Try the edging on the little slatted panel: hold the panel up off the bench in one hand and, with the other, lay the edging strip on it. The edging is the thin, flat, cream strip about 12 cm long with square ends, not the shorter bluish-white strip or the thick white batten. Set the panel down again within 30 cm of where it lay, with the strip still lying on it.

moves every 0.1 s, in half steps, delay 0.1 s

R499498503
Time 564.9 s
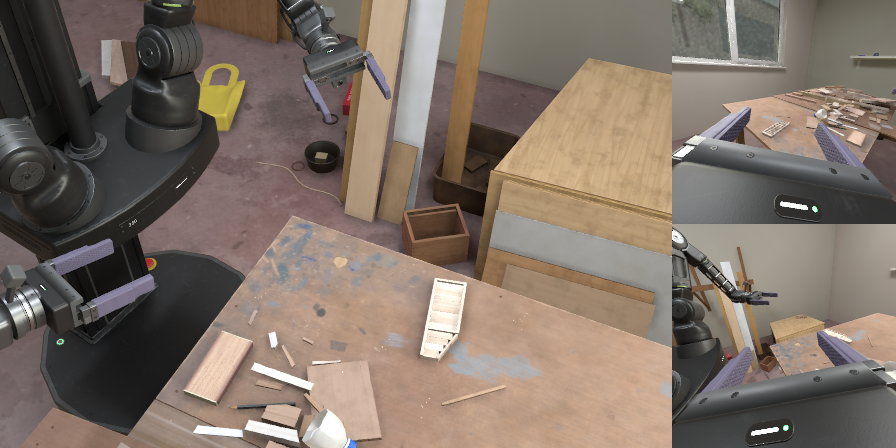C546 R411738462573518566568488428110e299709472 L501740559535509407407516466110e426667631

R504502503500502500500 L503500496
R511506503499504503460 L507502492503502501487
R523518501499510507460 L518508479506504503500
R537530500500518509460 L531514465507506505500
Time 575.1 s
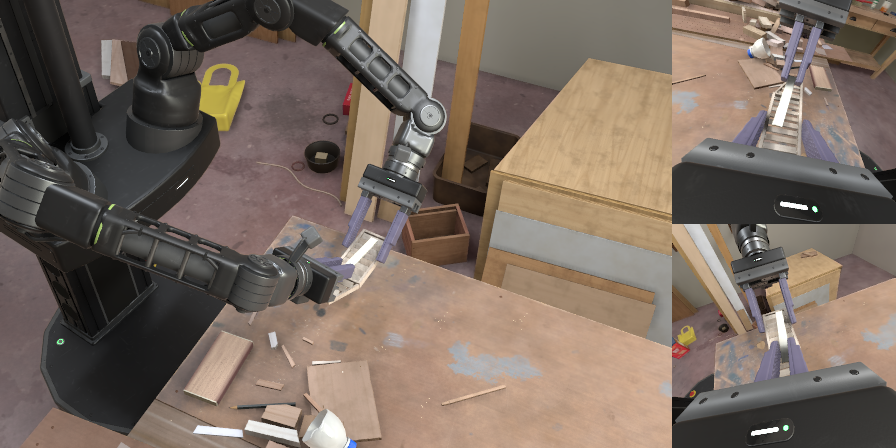C546 R493769485547562563580499440015e382703465 L501777499457557430414500552059e465695581

hold
R499506503
R501514506
R501518506
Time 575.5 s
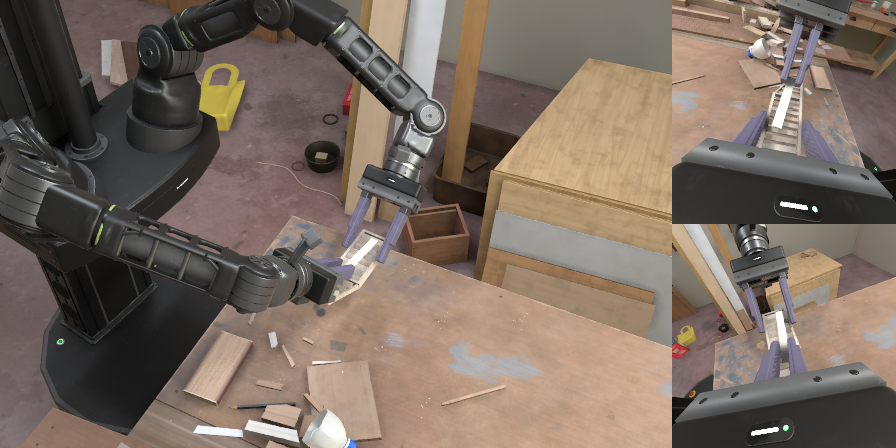C546 R493771485547562563580499440015e383704465 L501777499457557430414500552059e465695581

R501518506
R499514503
R498508501500500500510
R498504501500500500507
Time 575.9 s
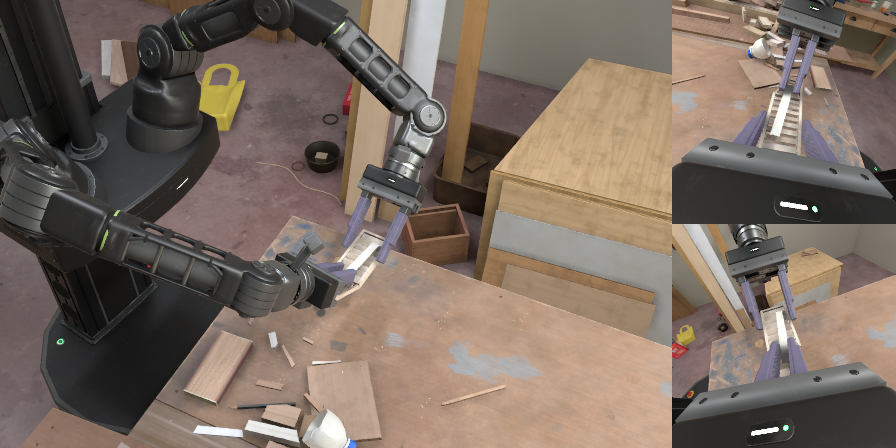C546 R494774486547562563580499440015e384705464 L501777499457557430414500552059e465695581

hold
hold
hold
hold
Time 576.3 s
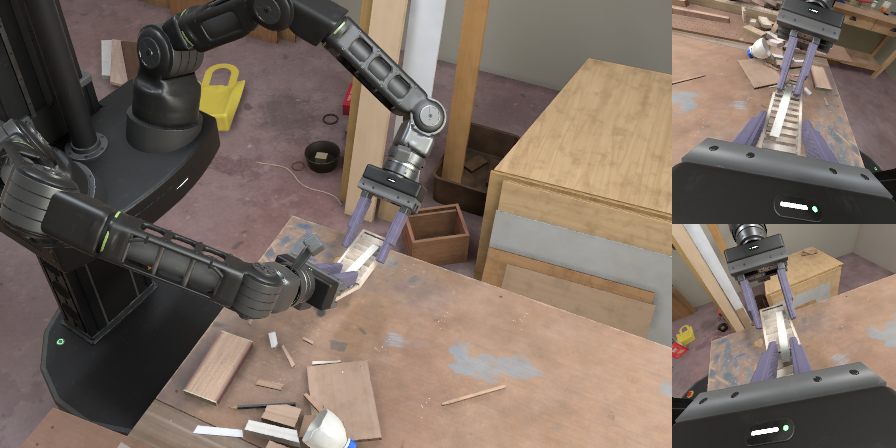C546 R494774486547562563580499440022e384706464 L501777499457557430414500552059e465695581

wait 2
R497488499 L498504501
R494478497 L498512501
R483470489 L496522502
R471466480500504500500 L498532501
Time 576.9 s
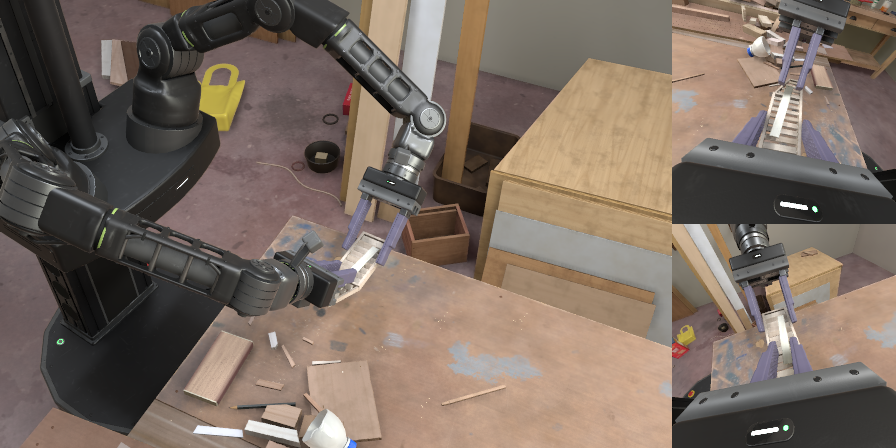C546 R492771485547562563580499440022e382703465 L501780499457557430415500552059e466697581

R460466472502508499500 L498542501
R454474466502508499500 L498546501
R453480464500508500500 L498544501
R454484466500508500500 L500538500
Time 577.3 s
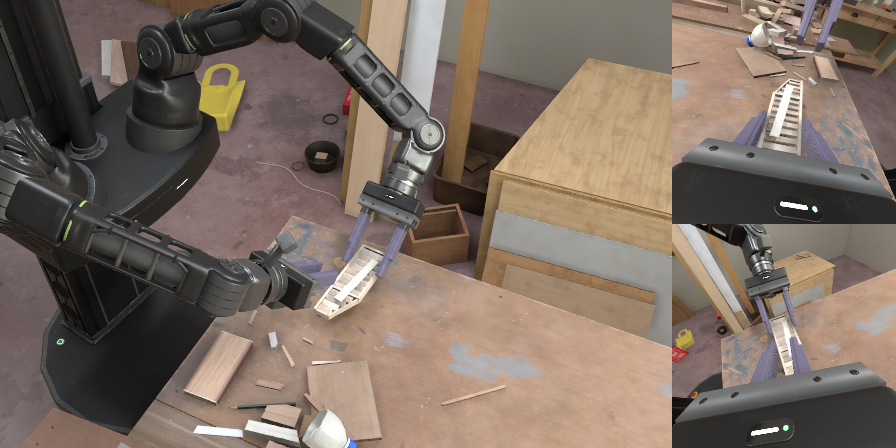C546 R483765477552561560576499435022e372697464 L501790499457557430415500552059e469702579

R460488472500506500500 L498532501
R470490478 L498524501
R478494485500502500500 L498516501
R486496492 L501508502500500500519
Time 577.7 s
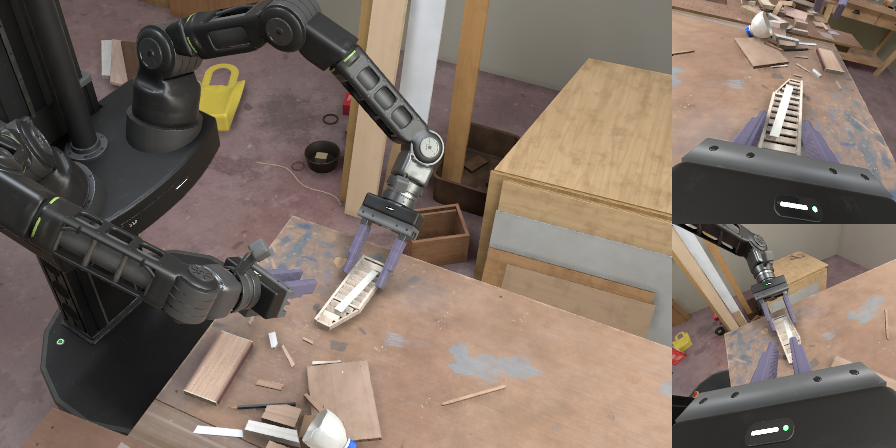C546 R476763472554561558574499433022e366694464 L501795498457557430414500552059e470706579

R492498498 L499502503
hold
hold
hold
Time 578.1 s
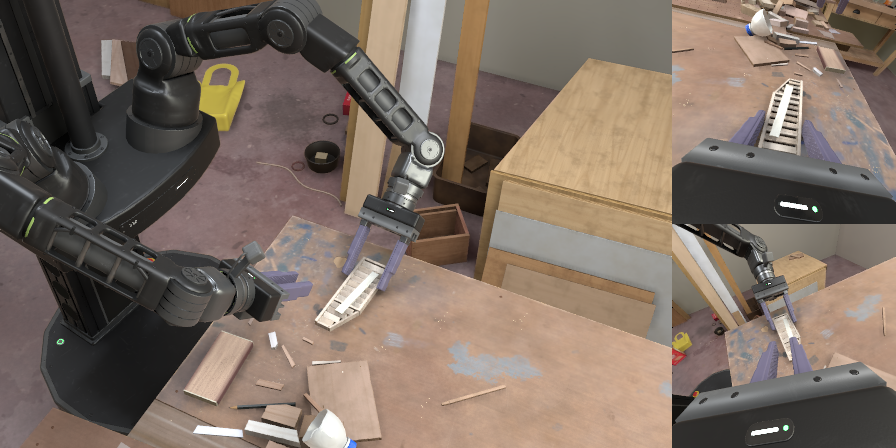C546 R475763471554561558574499432022e365693464 L501796499457557430415500552073e470706578

L498498501
hold
hold
L498488501
L499476503
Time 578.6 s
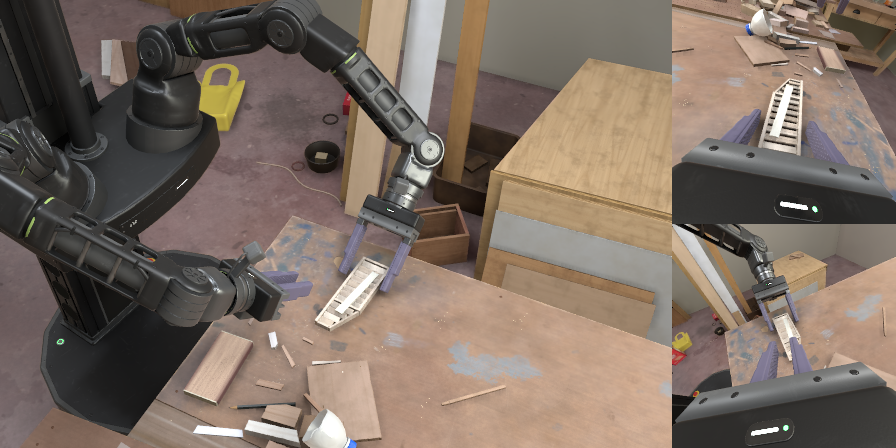C546 R475763471554561558574499433022e365693464 L501795498457557430414499552078e470706579

L500456509
L503440519
L508432535500496500500
L512434546500492500500
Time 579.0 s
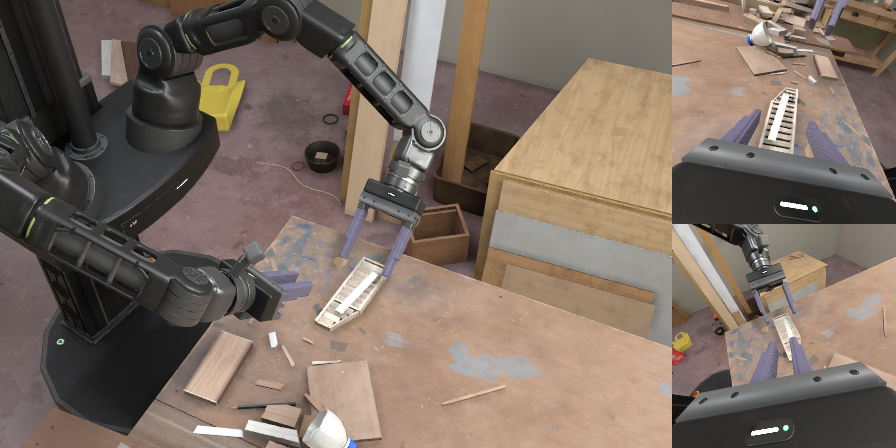C546 R475763471554561558574499433022e365693464 L502784502458557429414500551078e467698583

L512446551500492500500
L510464547500494500500
L508480535
L504488520500498500500
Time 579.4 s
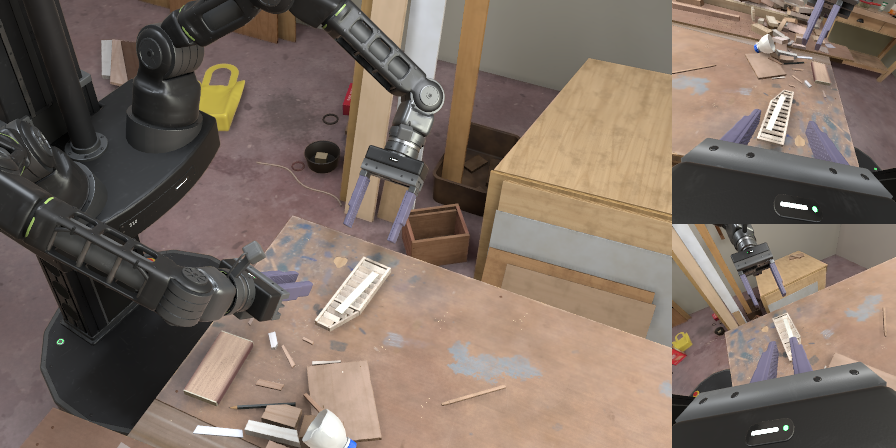C546 R475763471554561558574499433022e365693464 L505775512462557427411500546078e465691589

L501494511
hold
hold
hold
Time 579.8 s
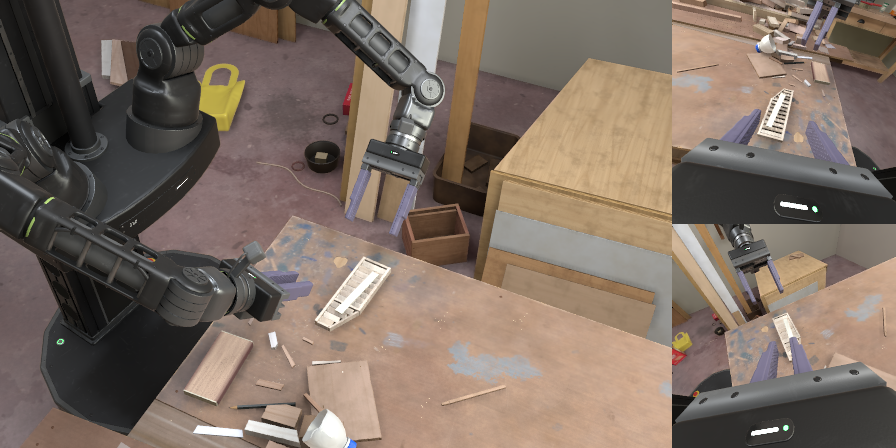C546 R475763471554561558574499433022e365693464 L505775513463557427411500546078e464690590

hold
hold
hold
hold
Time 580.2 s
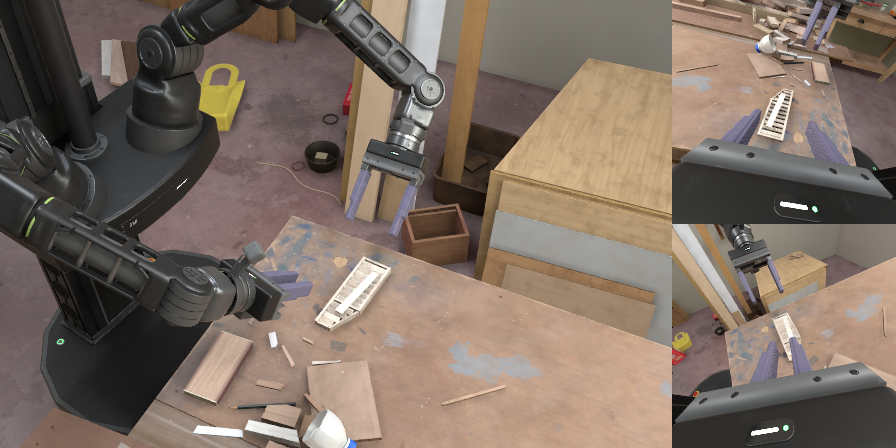C546 R475763471554561558574499433022e365693464 L505775513462557427411500546078e464690590

hold
hold
hold
hold
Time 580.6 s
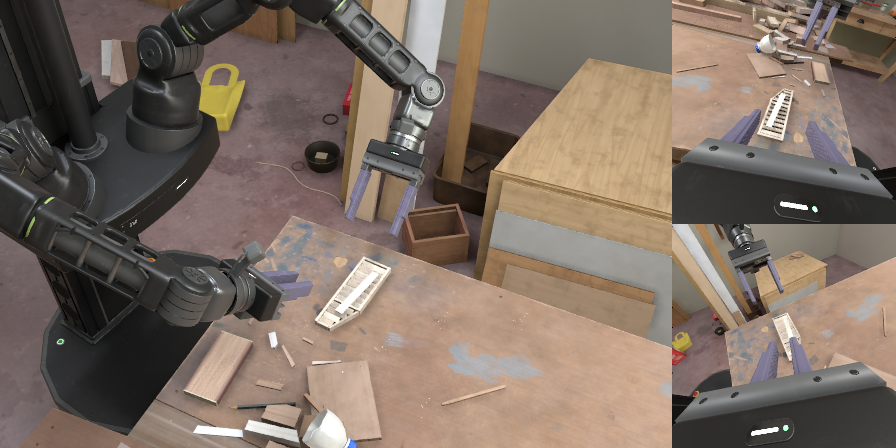C546 R475763471554561558574499433022e365693464 L505775513462557427411500546078e464690590

done
